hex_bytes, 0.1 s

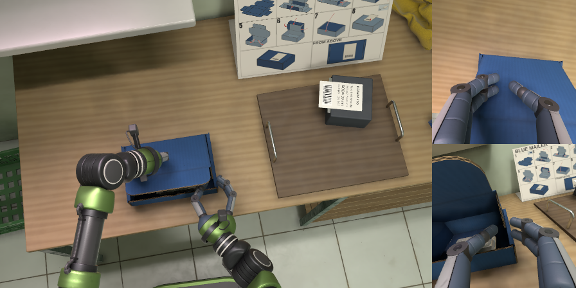R -14 1248 246, -10 23 97, 99 9 8, 20, tips 0 -19 145, 12 18 147, -12 18 146. L -174 1200 300, -5 95 31, 99 0 16, 15, tips 0 17 145, 12 -16 147, -12 -16 146. Base. Camera 1354, 0 96 27, 100 0 0

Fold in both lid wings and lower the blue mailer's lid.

83187280B82B7667E5D83800800800800800800800800800800800800800800800E0A800800800800800800800800800800800800
